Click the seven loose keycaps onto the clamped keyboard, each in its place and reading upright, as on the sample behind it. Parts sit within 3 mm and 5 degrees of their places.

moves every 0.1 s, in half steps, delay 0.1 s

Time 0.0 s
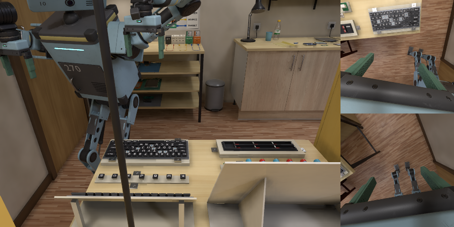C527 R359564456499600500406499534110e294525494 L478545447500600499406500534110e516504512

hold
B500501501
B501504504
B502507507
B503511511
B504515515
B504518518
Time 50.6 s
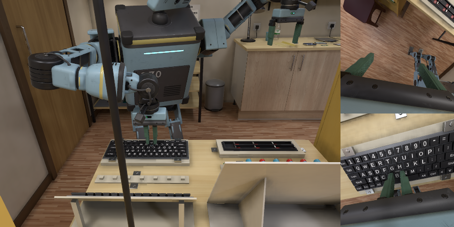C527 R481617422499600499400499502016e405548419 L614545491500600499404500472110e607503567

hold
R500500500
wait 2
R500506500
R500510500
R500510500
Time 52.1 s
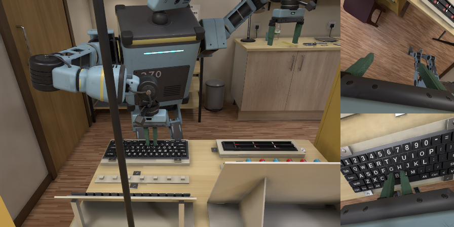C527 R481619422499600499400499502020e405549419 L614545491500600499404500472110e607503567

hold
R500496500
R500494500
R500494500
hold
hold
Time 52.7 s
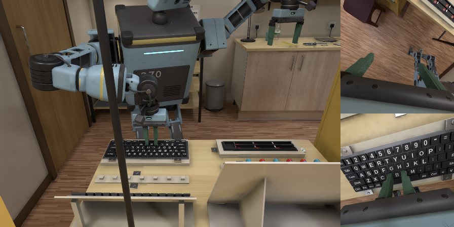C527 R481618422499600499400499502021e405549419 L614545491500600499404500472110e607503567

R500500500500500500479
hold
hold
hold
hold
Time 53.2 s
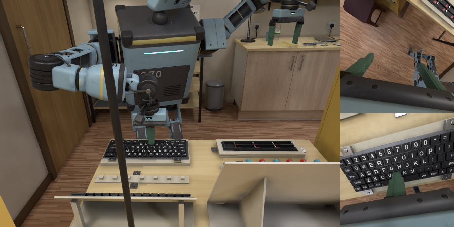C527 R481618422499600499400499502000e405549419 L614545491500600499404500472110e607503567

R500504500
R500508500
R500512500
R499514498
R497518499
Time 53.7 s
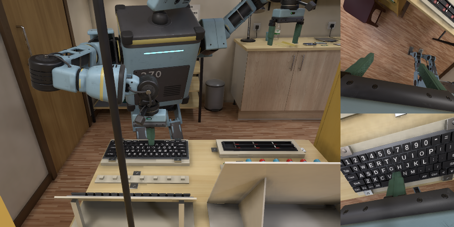C527 R481619422499600499400499502000e405549419 L614545491500600499404500472110e607503567

R497520499
hold
hold
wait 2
R497506499
R498490501502500499532
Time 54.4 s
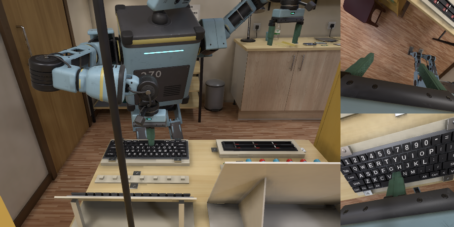C527 R481619422499600499400499502000e405550419 L614545492500600499404500472110e607503567

R499458503
R500428509500500500540e499460503
R500420518500500500540e495452504
R502422523500500500540e498452505
R502428523500500500535
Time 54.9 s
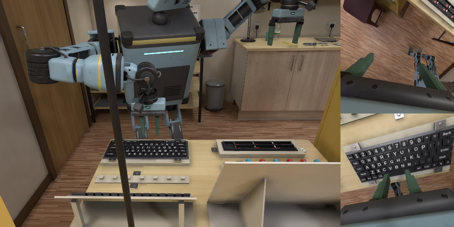C527 R481605424500600499400500502052e404540420 L614545491500600499404500472110e607503567

R500434524
R500440520
R500448513
R501470506
hold
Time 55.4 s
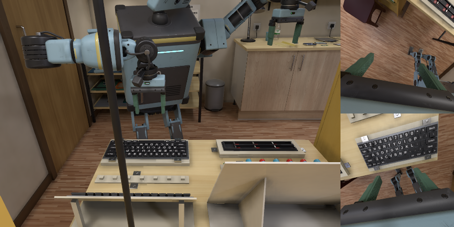C527 R481589429500600499400500502080e404534421 L614545491500600499404500472110e607503567

hold
hold
hold
hold
hold
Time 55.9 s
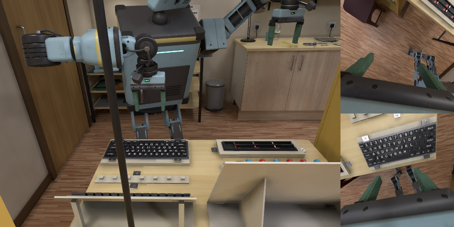C527 R481588429500600499400500502080e404533421 L614545491500600499404500472110e607503567

hold
hold
hold
hold
hold
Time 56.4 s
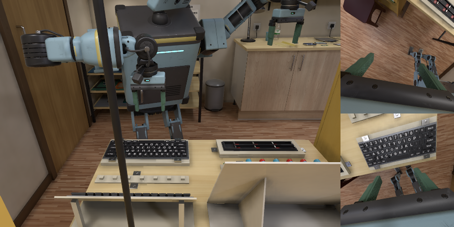C527 R481588429500600499400500502080e404533421 L614545491500600499404500472110e607503567

done
